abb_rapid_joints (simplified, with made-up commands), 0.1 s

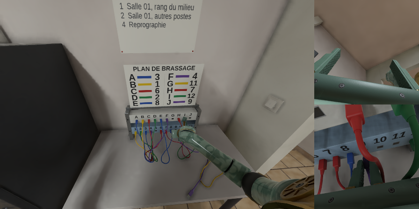R joints 13 35 -17 102 28 -77 68, 531 -379 915, 67 -24 -70, -35 -94 -1, 13. L joints -19 14 24 133 -143 -80 -82, 219 349 1301, 0 -14 99, -90 -44 -6, 110. Torso joints 408. Base. Head -25 32. Camera 124 -38 1467, 77 -36 -53, -42 -91 0
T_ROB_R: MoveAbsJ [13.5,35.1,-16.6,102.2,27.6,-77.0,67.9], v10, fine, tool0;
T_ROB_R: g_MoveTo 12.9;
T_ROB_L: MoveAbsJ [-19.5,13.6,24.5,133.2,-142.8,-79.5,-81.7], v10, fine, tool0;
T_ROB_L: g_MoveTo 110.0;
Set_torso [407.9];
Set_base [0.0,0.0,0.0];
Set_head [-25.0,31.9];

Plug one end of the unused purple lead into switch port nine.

T_ROB_R: MoveAbsJ [14.2,35.1,-16.7,101.4,27.9,-76.7,67.4], v40, fine, tool0;
T_ROB_R: g_MoveTo 0.0;
